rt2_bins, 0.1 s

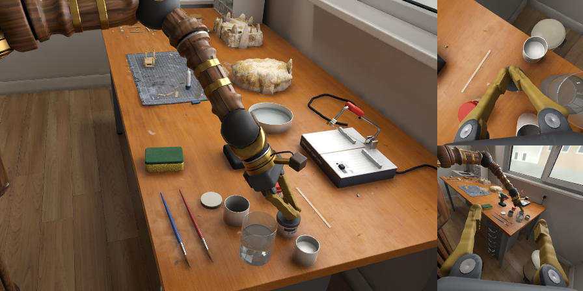R 421 -102 319, 6 100 -7, 99 -7 -8, 100. L 618 416 59, 61 6 -79, 11 -99 0, 0. Camera 714 -181 608, -34 75 -57, 89 45 6

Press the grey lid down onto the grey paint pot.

0 128 128 128 128 128 128 0 128 128 125 128 128 128 255
